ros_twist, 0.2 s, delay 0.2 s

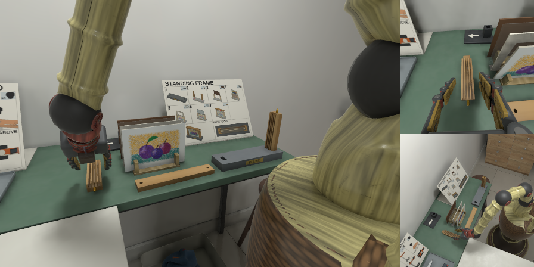R 626 234 855, 65 -24 -72, -35 -94 -1, 62. Base. Camera 16 414 1163, 66 -67 -35, -71 -71 3

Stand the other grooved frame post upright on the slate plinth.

twist: {linear: {x: 0.002, y: 0.002, z: -0.069}, angular: {x: 0.00, y: 0.00, z: 0.00}}
gripper: {position: 0.062}
cmd_vel: {linear: {x: 0.000, y: 0.000}, angular: {z: 0.00}}
